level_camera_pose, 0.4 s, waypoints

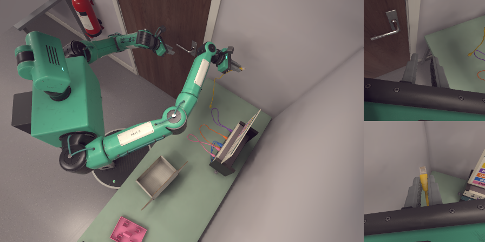R 326 877 629, 86 50 -7, -8 1 -100, 12. L -22 968 805, 65 71 28, 39 1 -92, 23. Base. Camera 1396, 4 93 36, 100 -4 0
R581719407586550493492501400012 L495742451565571528539501408023 B500500500

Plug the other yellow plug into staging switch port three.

R582719407586550494492501400000 B589563449
